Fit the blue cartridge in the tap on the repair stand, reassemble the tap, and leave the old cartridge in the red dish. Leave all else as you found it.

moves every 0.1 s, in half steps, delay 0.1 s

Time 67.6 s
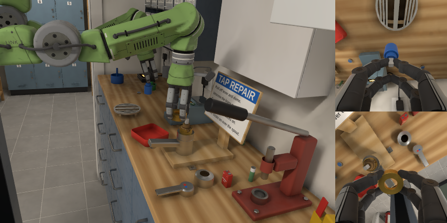C523 R513579419500600501470501405025t520480645i518521645m482522646r482478646e438531400 L490579527529596506478500598004t518509646i518490647m482495645r482505645e404546496

R466592445500538500500i503461478m503460477r503541477
R470598452499538502500i503461478m503460477r503541477
R476600460498540499500i503461478m503460477r503541477
R483592472498540499500i503461478m503460477r503541477
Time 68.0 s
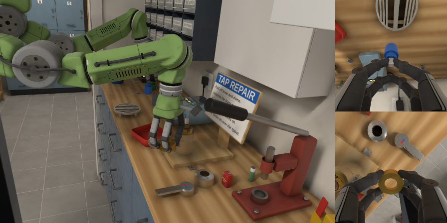C523 R507598408500600501445501417025t520480645i518521645m482522646r482478646e430543396 L490579527529596507478500598004t518509646i518490647m482495645r482505645e404546496

R488580482500538500500i503461478m503460477r503541477
R494558492500538500500i503461478m503460477r503541477
R495542496501538498500i503461478m503460477r503541477
R498526499501538498500i503461478m503460477r503541477
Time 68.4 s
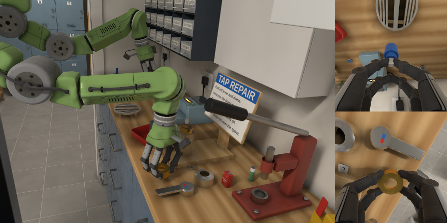C523 R505614404499600500423500436025t520480645i518521645m482522646r482478646e428549395 L490579527529596507478500598004t518509646i518490647m482495645r482505645e404546496

R498516499500538500500i503461478m503459477r503541477
R498508501498526499500i503461478m503459477r503541477e502516501 Le502498501
R498502501i503461478m503460477r503541477
Ri503461478m503460477r503541477
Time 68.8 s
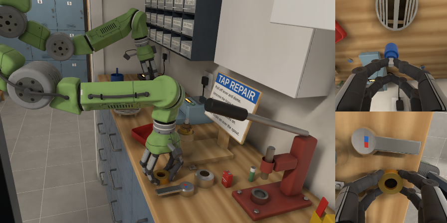C523 R505617404500600500411500454025t520480645i518521645m482522646r482478646e428551395 L490579527529596507478500598004t518509646i518490647m482495645r482505645e404545496

Ri503461478m503460477r503541477
Rt498521491i503468484m503466483r503534483
Rt499508498i501487496m501486496r501514496
Rt500499500i500500501m500500501r500500501
Rt500499500i500501500m500501500r500499500
Rt500499500i500501500m500501500r500499500
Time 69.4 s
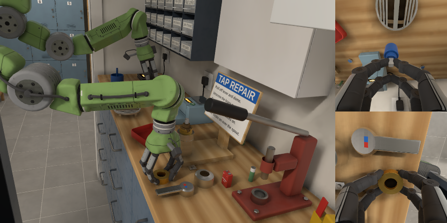C523 R505617405500600500411500454028t520478646i518522646m482523646r482476647e428552395 L490579527529596507478500598004t518509646i518490647m482495645r482505645e404545496

Rt499499499i500502499m500501499r500499499
Rt499495500i500505500m500504500r500496500
Rt499492500i500508500m500507500r500494500
Rt499491501i500507501m500507500r500494500
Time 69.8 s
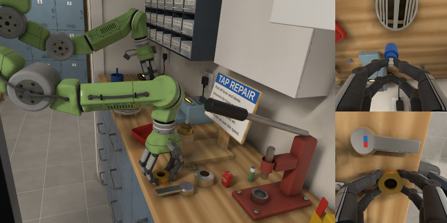C523 R505618405500600500411500454036t519474645i518526646m482527646r482473646e428552395 L490580527529596507478500598004t518509646i518490647m482495645r482505645e404545496

Rt499496501r500494500
R498496499m500501501
R498482499r500499500
R498464499m500499500r500501500
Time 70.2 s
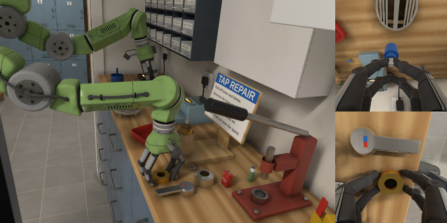C523 R505617405500600500411500454047t518468646i518531647m482532647r482467646e428551395 L490579527529596507478500598004t518509646i518490647m482495645r482505645e404545496

R499440502
R501420504502502501500
R504406514502504501500
R508402523500504500500
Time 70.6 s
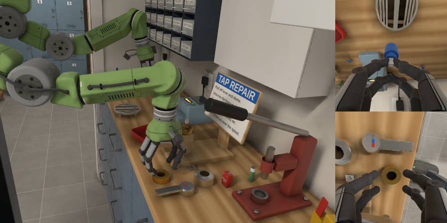C523 R506604405500600501411501455047t518468646i518531647m482531646r482468646e429546396 L490579527529596507478500598004t518509646i518490647m482495645r482505645e404545496

R515402535500504500500
R520406545499504502500
R526416555499506502500
R528424562
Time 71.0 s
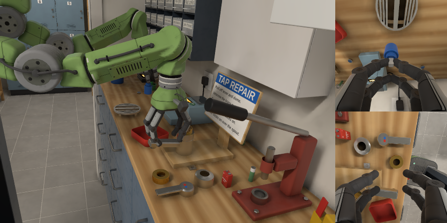C523 R508586412501600500410501457047t518468646i518531647m482531646r482468646e434539398 L490579527529596507478500598004t518509646i518490647m482495645r482505645e404545496

R529444566500504500500
R530462569500504500500
R531482573502506501500
R532492576
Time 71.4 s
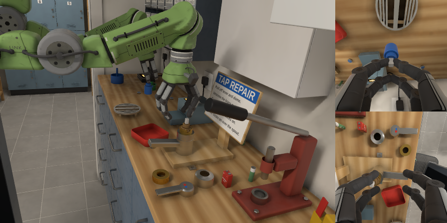C523 R516573428500600500408500461047t518468646i518531647m482531646r482468646e446530406 L490580527529596507478500598004t518509646i518490647m482495645r482505645e404545496

R529500566501504498500
R523504552501506498500
R512516530
R505524512502504499500
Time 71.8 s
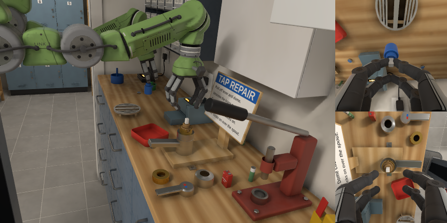C523 R521574440500600499407500464047t518468646i518531647m482531646r482468646e452529412 L490580527529596507478500598004t518509646i518490647m482495645r482505645e404545496

R500518500
R499506498
hold
hold
